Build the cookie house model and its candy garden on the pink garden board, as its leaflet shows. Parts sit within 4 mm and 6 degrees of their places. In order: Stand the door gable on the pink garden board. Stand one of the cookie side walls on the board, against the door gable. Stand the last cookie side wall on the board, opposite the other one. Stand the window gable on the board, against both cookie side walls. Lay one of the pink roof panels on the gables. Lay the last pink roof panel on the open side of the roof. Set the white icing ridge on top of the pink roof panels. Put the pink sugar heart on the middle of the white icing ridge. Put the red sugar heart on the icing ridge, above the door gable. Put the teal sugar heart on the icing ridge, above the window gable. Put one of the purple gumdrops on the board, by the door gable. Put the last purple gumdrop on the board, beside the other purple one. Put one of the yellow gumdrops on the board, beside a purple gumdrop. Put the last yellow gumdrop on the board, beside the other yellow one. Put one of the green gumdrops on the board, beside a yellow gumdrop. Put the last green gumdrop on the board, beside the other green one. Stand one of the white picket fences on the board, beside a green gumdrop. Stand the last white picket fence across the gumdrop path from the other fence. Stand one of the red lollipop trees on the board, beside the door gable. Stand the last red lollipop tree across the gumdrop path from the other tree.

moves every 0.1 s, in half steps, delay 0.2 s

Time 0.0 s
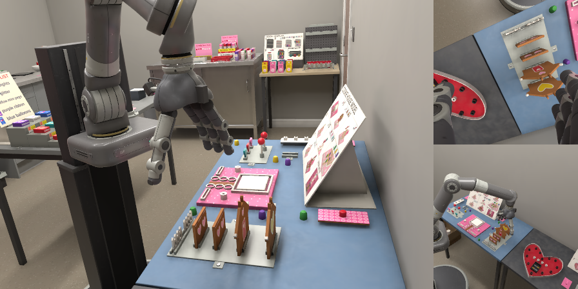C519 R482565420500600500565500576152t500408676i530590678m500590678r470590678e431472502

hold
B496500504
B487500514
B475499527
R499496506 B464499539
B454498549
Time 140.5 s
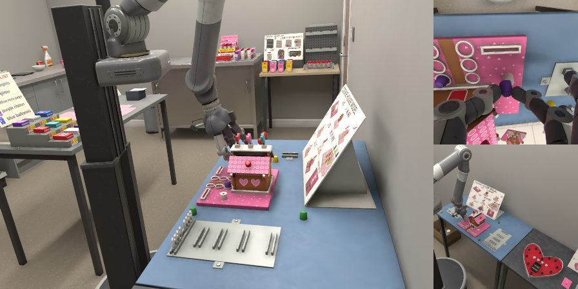C519 R503615533529596499533491594013t500482676i530595676m500518678r470598676e495453520

R501518470500502500500
hold
hold
hold
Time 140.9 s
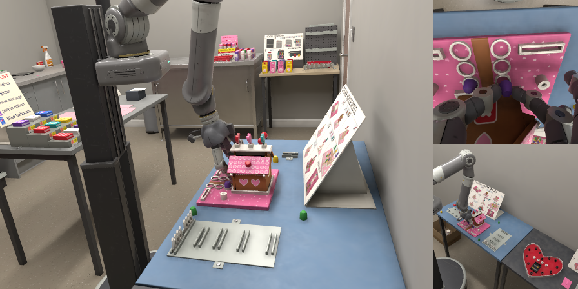C519 R502620523529596498535491593013t500482676i530595676m500518678r470598676e493456514

R500500500
R499502497498498499500
R499506497
R500508500
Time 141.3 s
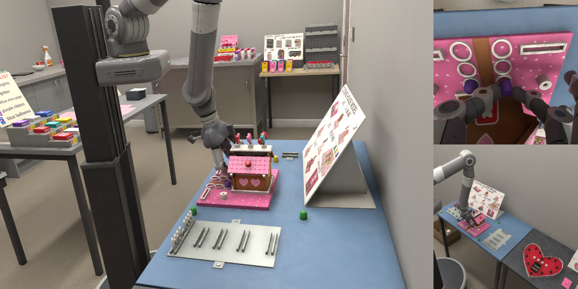C519 R502620523529596498534492594013t500482676i530595676m500518678r470598676e493456514

R500510500
R500510500
R500508500
hold
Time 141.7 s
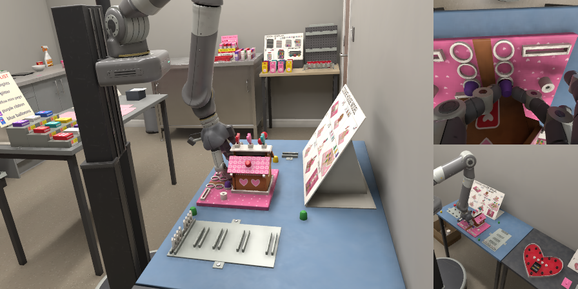C519 R502622523529596498534492594013t500482676i530595676m500518678r470598676e494459514

hold
Rt500508497m500487495
Rt500503499m500494498
Rt500499500m500501500
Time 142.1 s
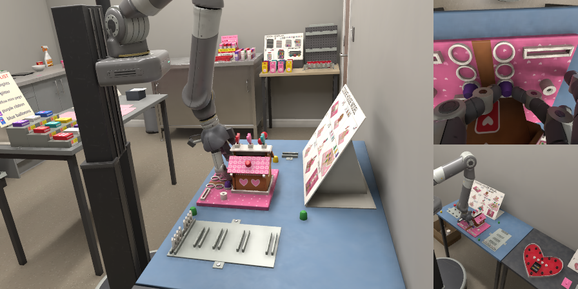C519 R502623523529596498534492594013t500482676i530595676m500518678r470598676e495459514

Rt500498500m500502500
Rt500497500m500503500
Rt500496500m500504500
Rt500494500i500511494m500505500r500510494
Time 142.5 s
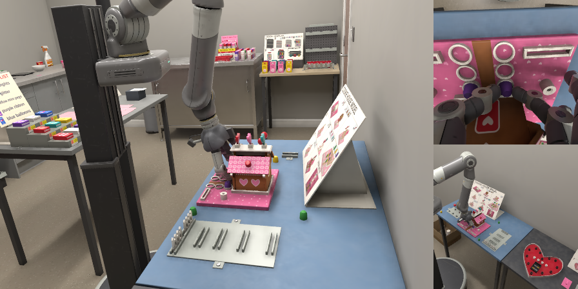C519 R502623523529596498534492594017t500480676i530595676m500520678r470598676e495459514

Ri500517491m500503500r500515491
Ri500517490r500516490
Rt500498500i500515490r500515490
Ri500513490r500512491
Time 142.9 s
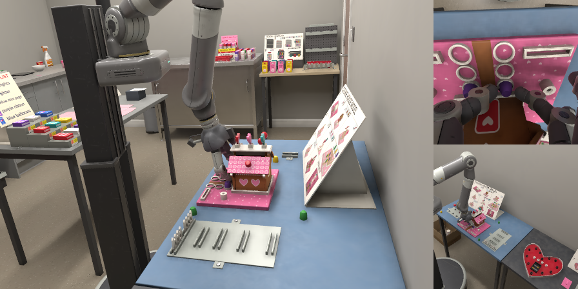C519 R502623523529596498534492594027t500474676i530607670m500524678r470609669e495459514

Ri500510492r500508493
Ri500507495r500505496
Rr500503497
hold
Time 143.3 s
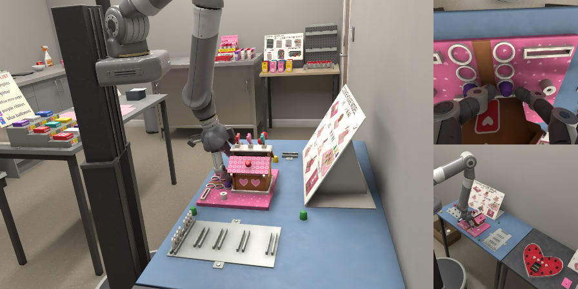C519 R502623523529596498534492594028t500473676i530622659m500524678r470622659e495459514

Rr500501499
R497488505r500504496
R494472513501502503500e489468510
R494454528501504507500
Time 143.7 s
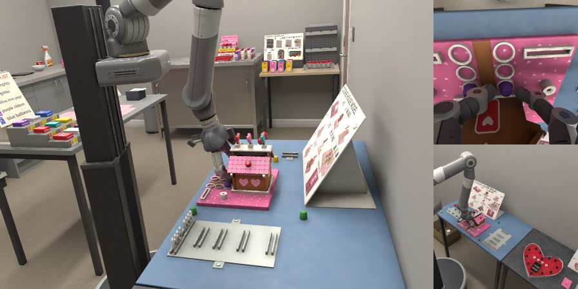C519 R502622523529596498534492594028t500473676i530625657m500524678r470622660e494458514

R493440548502506510500
R508436559504508511500
R525440560502508510500
R548448558502504510500
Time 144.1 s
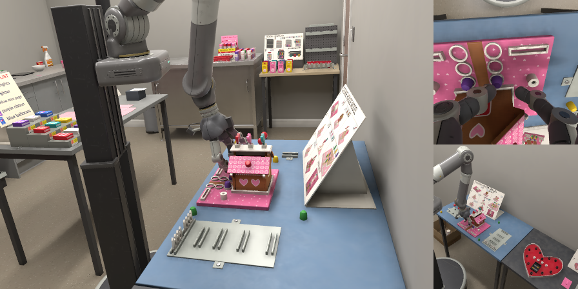C519 R501611531524597498538493592028t500473676i530625657m500524678r470622659e492444526

R569460555501502507500
R583474554502502505500
R586488556502504505500
R586500556502504505500
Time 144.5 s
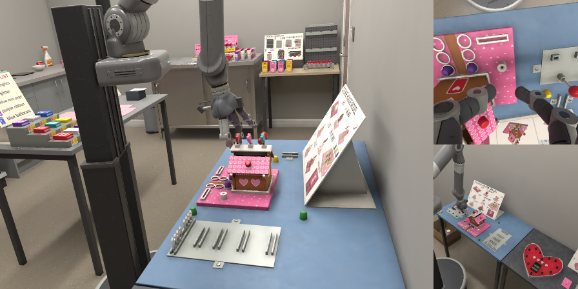C519 R513601543519598498541494591028t500473676i530625657m500524678r470622659e493434545

R586510556502504505500
R580526551502504505500
R574542546502502505500
R557558533501502503500r500503498
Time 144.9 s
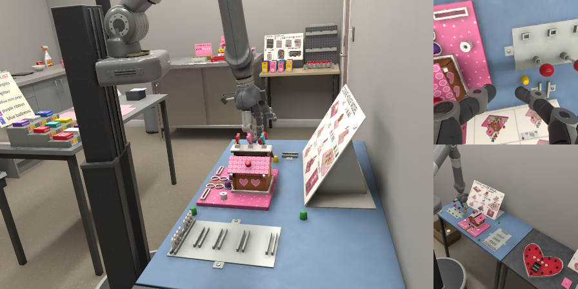C519 R534603557513599499545495589028t500473676i530625657m500524678r470622659e500439559

R542570520
R524564509500500500500
R511548501
R503526499
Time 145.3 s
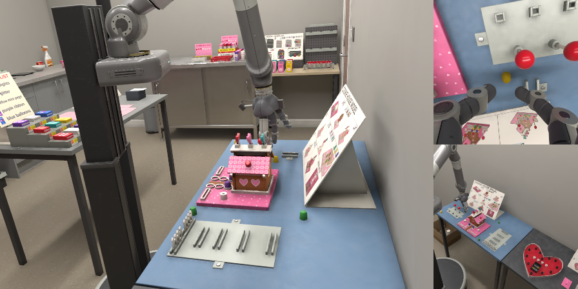C519 R544617563511599500546495589028t500473676i530625657m500525678r470624657e510453565

hold
R498500499
hold
hold
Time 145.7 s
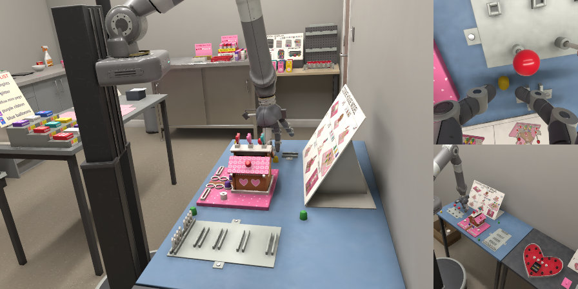C519 R544620562511599500546495589028t500473676i530625657m500525678r470625657e512456564

hold
R503512499
R504526497501500498500
R504528497
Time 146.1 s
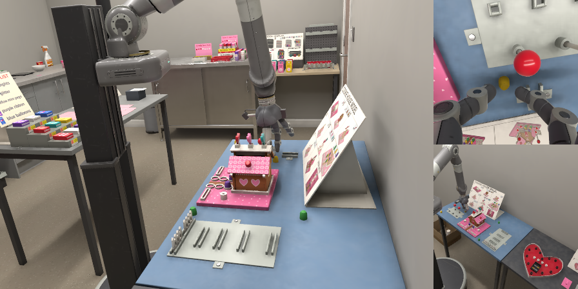C519 R544621562511599500546495589028t500473676i530625657m500525678r470625657e512457564

R502522496
hold
R499504502
hold
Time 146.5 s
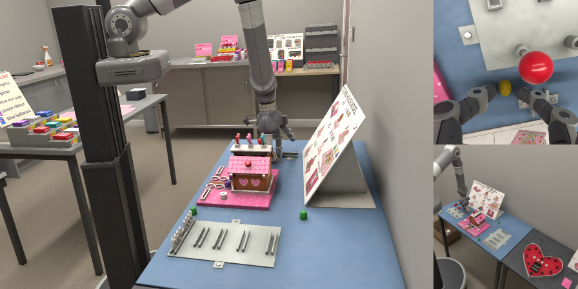C519 R545626562512599500546494589028t500473676i530625657m500525678r470625657e514461562

R500500500
Rt500504500m500496500
Rt500505500
Rt500505500m500496500
Rt500505500m500496500
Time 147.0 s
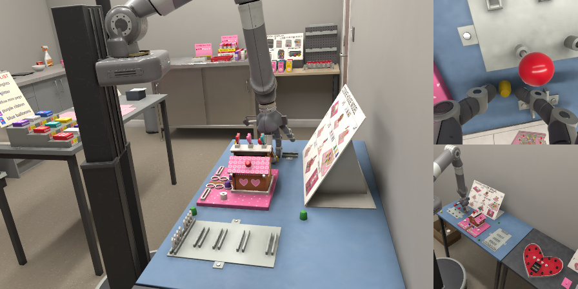C519 R545626562512599500546494589023t500475676i530625657m500522678r470625657e514461562

Rt500505500m500496500
Rt500505500m500496500
Rt500502499m500498499
Rt500504498i500497503m500492497r500496503
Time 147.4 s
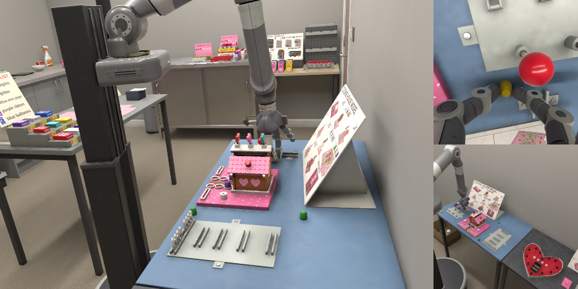C519 R545626562512599500546494589016t500480676i530625657m500519678r470625657e514461562

Rt500508497i500493506m500487495r500493506
Rt500509496i500493506m500485494r500492506
R500496500t500509497i500492506r500492506
R500478500i500492506r500492506
